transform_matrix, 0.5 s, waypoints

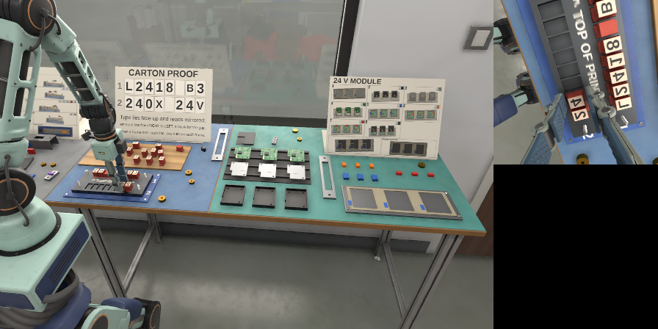R 367 -58 41, 1 0 -100, 100 0 1, 31. Base. Camera -456 -591 746, 80 10 -59, 11 -99 -2
matrix: -0.001 1.000 0.015 0.367 1.000 0.001 -0.004 -0.058 -0.005 0.015 -1.000 0.041; gripper: 0.031
base: 0.000 0.000 0.000

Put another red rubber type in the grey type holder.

matrix: -0.010 1.000 0.009 0.379 1.000 0.010 0.001 -0.057 0.001 0.009 -1.000 0.070
